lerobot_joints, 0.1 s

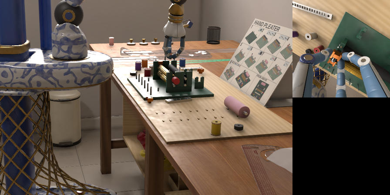R joints -7 25 -7 112 21 48 64, 468 66 927, -6 21 -98, 21 -95 -22, 18, tips 0 -31 149, 9 5 147, -9 5 147. Torso joints 535. Base. Camera 325 -1908 1338, 2 96 -29, 100 -2 2
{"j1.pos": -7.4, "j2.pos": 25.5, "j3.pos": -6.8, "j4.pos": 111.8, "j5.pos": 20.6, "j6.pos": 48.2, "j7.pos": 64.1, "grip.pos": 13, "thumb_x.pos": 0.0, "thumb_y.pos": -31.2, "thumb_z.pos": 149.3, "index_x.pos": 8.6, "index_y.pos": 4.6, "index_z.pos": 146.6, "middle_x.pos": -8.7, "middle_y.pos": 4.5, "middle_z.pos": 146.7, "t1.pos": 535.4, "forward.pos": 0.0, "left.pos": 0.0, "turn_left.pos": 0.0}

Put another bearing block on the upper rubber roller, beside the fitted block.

{"j1.pos": -6.2, "j2.pos": 27.2, "j3.pos": -6.6, "j4.pos": 110.2, "j5.pos": 21.5, "j6.pos": 50.3, "j7.pos": 63.5, "grip.pos": 2, "thumb_x.pos": 0.0, "thumb_y.pos": -26.5, "thumb_z.pos": 148.3, "index_x.pos": 7.0, "index_y.pos": 1.4, "index_z.pos": 145.5, "middle_x.pos": -7.7, "middle_y.pos": 1.0, "middle_z.pos": 145.5, "t1.pos": 535.4, "forward.pos": 0.0, "left.pos": 0.0, "turn_left.pos": 0.0}
